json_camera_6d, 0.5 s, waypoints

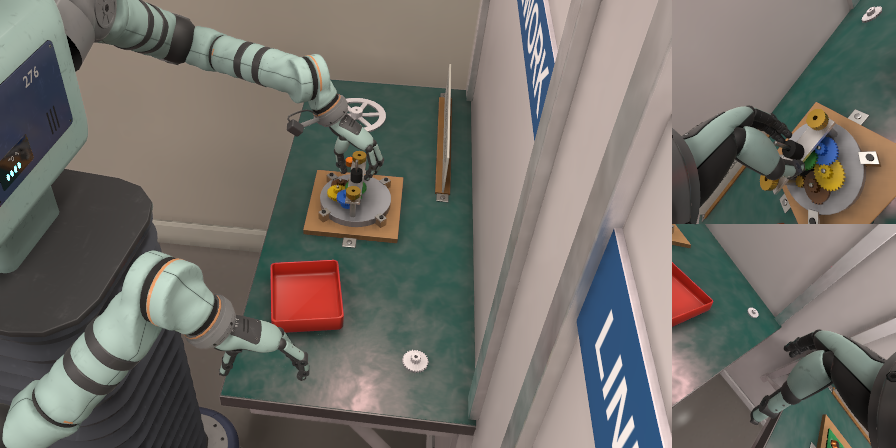R -96 189 901, 0 72 70, 100 -2 3, 81, tips 13 -10 103, 18 89 104, 3 90 105. L 38 -100 1299, -1 71 70, -96 -19 19, 34, tips 13 -16 105, 20 -62 105, 5 -62 106. Base. Camera 928, 1 -72 -70
{"right": {"position": [-0.096, 0.189, 0.901], "rotation": [-0.035, -0.696, 0.718, 0.999, -0.021, 0.028], "gripper": 0.081, "thumb": [0.013, -0.010, 0.103], "index": [0.018, 0.089, 0.104], "middle": [0.003, 0.090, 0.105]}, "left": {"position": [0.038, -0.100, 1.299], "rotation": [-0.270, 0.672, -0.690, -0.963, -0.194, 0.188], "gripper": 0.034, "thumb": [0.013, -0.016, 0.105], "index": [0.020, -0.062, 0.105], "middle": [0.005, -0.062, 0.106]}, "base": [0.000, 0.000, 0.000]}

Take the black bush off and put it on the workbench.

{"right": {"position": [-0.095, 0.189, 0.901], "rotation": [-0.035, -0.696, 0.717, 0.999, -0.022, 0.028], "gripper": 0.081, "thumb": [0.013, -0.010, 0.103], "index": [0.018, 0.089, 0.104], "middle": [0.003, 0.090, 0.105]}, "left": {"position": [0.039, -0.100, 1.299], "rotation": [-0.261, 0.673, -0.692, -0.965, -0.182, 0.187], "gripper": 0.023, "thumb": [0.013, -0.021, 0.105], "index": [0.020, -0.058, 0.105], "middle": [0.005, -0.056, 0.106]}, "base": [0.000, 0.000, 0.000]}
